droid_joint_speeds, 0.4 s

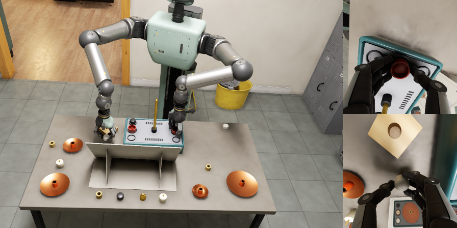R joints 100 24 -123 82 -62 12 38, 597 -184 63, 1 0 -100, -34 94 0, 28, tips 0 -19 144, 23 13 145, 0 26 148, -23 15 145. L joints 104 35 -119 122 -66 0 29, 423 155 93, 0 -1 -100, 82 57 -1, 43, tips 0 31 146, 23 -25 147, 0 -29 147, -23 -25 147. Torso joints 689. Base. Camera 1629 401 1245, -74 -17 -65, -30 95 9

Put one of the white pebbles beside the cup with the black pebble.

[0.35, 0.61, 0.08, 1.15, -0.21, -0.23, 0.42, 0.89, 0.000, -0.013, 0.004, 0.000, 0.007, 0.002, 0.000, 0.005, 0.003, 0.000, 0.006, 0.002, 0.17, 0.19, 0.05, 0.15, -0.10, 0.13, -0.04, 0.52, 0.000, 0.022, 0.000, 0.000, -0.028, 0.000, 0.000, -0.025, 0.000, 0.000, -0.028, 0.000, -0.001, 0.000, 0.000, 0.000]
